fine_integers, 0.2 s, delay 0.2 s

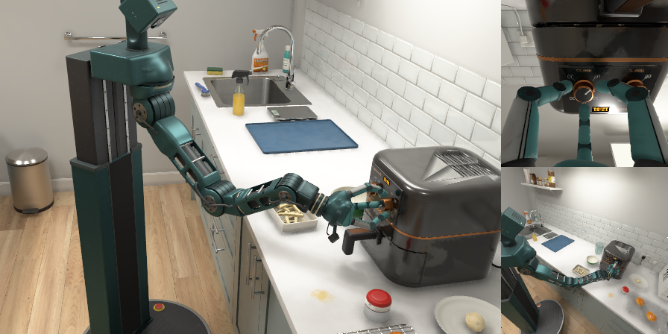R 793 25 213, 75 66 0, -58 65 50, 43, tips 0 -30 152, 26 15 152, -26 15 152. Base. Camera 1004 -1179 878, -40 80 -44, 88 46 5
79321,2487,21274,-1693,16470,9683,4281,0,-2988,15219,2579,1489,15240,-2552,1473,15232,0,0,0

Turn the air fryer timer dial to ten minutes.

79941,3076,21303,-1673,16474,9676,4323,0,-2958,15230,2569,1452,15198,-2612,1435,15241,1,0,4
